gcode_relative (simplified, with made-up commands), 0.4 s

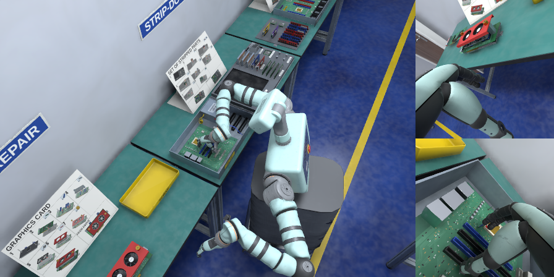R 474 -51 52, 0 0 -100, 96 -28 0, 67, tips 13 0 105, 17 80 106, 4 80 105. L 319 488 113, -1 0 -100, -87 -50 0, 81, tips 13 10 103, 18 -89 104, 3 -90 105. Base. Camera 143 913 1511, 19 -57 -80, -97 -23 -6

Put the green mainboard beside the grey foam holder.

T1 G91 G1 X-0.1 Y0.6 Z-1.4 A0.0 B0.0 C0.0 S67.5
T2 G91 G1 X-0.4 Y-0.1 Z0.2
